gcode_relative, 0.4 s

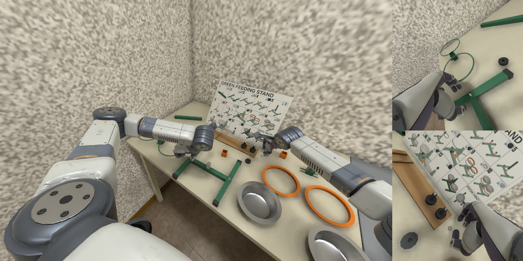R 710 48 884, 0 0 -100, 93 36 0, 11, tips 18 28 106, 18 66 108, 7 43 74, -9 41 66, -21 39 59. L 435 338 905, 6 0 -100, 2 -100 0, 38, tips 15 -20 124, 24 -73 125, 7 -74 125, -10 -40 66, -22 -39 59. Base. Head 36 39. Camera 119 51 1414, 62 46 -63, 59 -80 0

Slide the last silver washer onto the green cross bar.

T1 G91 G1 X0.2 Y0.3 Z-13.0 A0.0 B0.0 C0.0 S11.4
T2 G91 G1 X0.0 Y0.0 Z0.0 A0.0 B0.0 C0.0 S38.2
